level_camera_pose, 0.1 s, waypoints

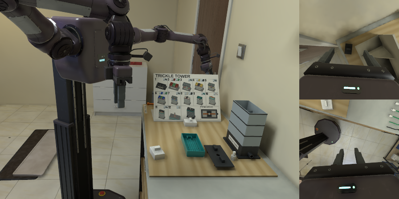R -85 247 661, -1 100 0, 39 0 -92, 34. L 446 365 1500, 36 92 -18, -43 0 -90, 94. Base. Camera 584, 2 34 94, 100 -5 0
R479562415499600500539500408034 L611591625536592482457500410094 B500500500

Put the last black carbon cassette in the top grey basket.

R479562415500600500538500408034 L612620625536591480453500412094
